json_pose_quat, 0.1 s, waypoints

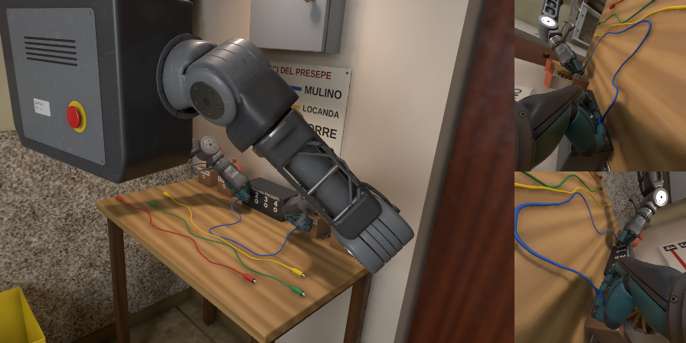R 536 -145 791, 52 -10 -85, 19 98 0, 2, tips 19 34 107, 18 57 108, 6 45 62, -10 43 55. L 586 112 790, 50 -11 -86, 21 98 0, 2, tips 18 -34 107, 18 -57 108, 6 -45 62, -10 -43 55. Base. Camera -394 -597 1308, 79 53 -32, 57 -82 6
{"right": {"position": [0.536, -0.145, 0.791], "rotation": [0.274, 0.091, 0.957, -0.025], "gripper": 0.002, "thumb": [0.019, 0.034, 0.107], "index": [0.018, 0.057, 0.108], "middle": [0.006, 0.045, 0.062], "ring": [-0.010, 0.043, 0.055]}, "left": {"position": [0.586, 0.112, 0.790], "rotation": [0.262, 0.103, 0.959, -0.028], "gripper": 0.002, "thumb": [0.018, -0.034, 0.107], "index": [0.018, -0.057, 0.108], "middle": [0.006, -0.045, 0.062], "ring": [-0.010, -0.043, 0.055]}, "base": [0.000, 0.000, 0.000]}

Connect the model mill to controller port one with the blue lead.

{"right": {"position": [0.546, -0.151, 0.795], "rotation": [0.308, 0.091, 0.947, -0.028], "gripper": 0.000, "thumb": [0.021, 0.057, 0.091], "index": [0.023, 0.036, 0.092], "middle": [0.006, 0.044, 0.063], "ring": [-0.010, 0.043, 0.056]}, "left": {"position": [0.596, 0.112, 0.795], "rotation": [0.303, 0.103, 0.947, -0.031], "gripper": 0.000, "thumb": [0.020, -0.057, 0.091], "index": [0.023, -0.036, 0.092], "middle": [0.006, -0.044, 0.063], "ring": [-0.010, -0.042, 0.056]}}
